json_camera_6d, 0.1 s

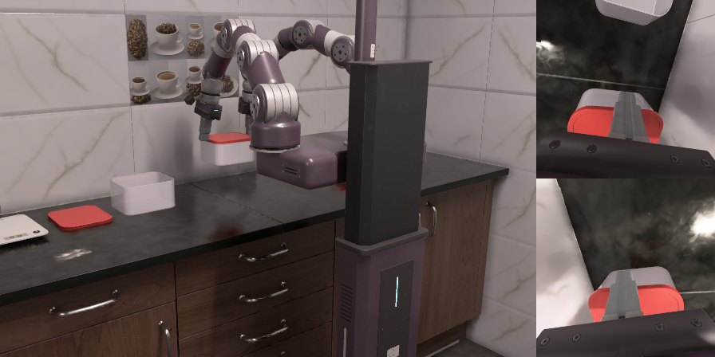R -64 -167 2069, -5 91 42, 58 37 -72, 0. L -219 -141 1957, -18 93 32, -58 -36 73, 0. Base. Camera 1411, 0 -97 -25
{"right": {"position": [-0.064, -0.167, 2.069], "rotation": [0.810, -0.207, 0.549, 0.584, 0.367, -0.724], "gripper": 0.000}, "left": {"position": [-0.219, -0.141, 1.957], "rotation": [-0.791, 0.051, -0.609, -0.583, -0.362, 0.727], "gripper": 0.000}, "base": [0.000, 0.000, 0.000]}

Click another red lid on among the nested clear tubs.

{"right": {"position": [-0.071, -0.168, 2.063], "rotation": [0.807, -0.193, 0.557, 0.586, 0.370, -0.721], "gripper": 0.000}, "left": {"position": [-0.216, -0.144, 1.958], "rotation": [-0.793, 0.071, -0.605, -0.585, -0.365, 0.724], "gripper": 0.000}, "base": [0.000, 0.047, -0.001]}
